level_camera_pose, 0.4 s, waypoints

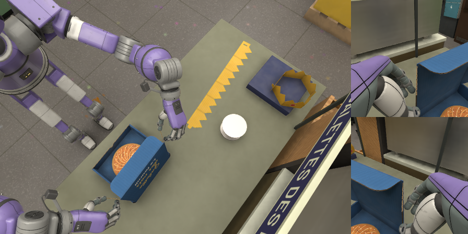R -212 795 -10, 19 87 45, 92 0 -39, 26, tips 15 26 124, 22 68 125, 4 67 125, -13 68 122. L -43 796 216, -38 87 -31, -63 0 77, 26, tips 15 -26 124, 22 -66 126, 4 -67 125, -12 -68 121. Base. Camera 1018, 0 95 32, 100 0 0
R447699247519587545592500461026t500500500i500500500m500500500r500500500 L489699304462587469437500577026t500500500i500500500m500500500r500500500 B500500500

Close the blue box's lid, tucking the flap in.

R451699240509594534596501471027t501500500i499500500r500499500 L498699303471594481445499583026t500501500i500499500r500501500 B500501500
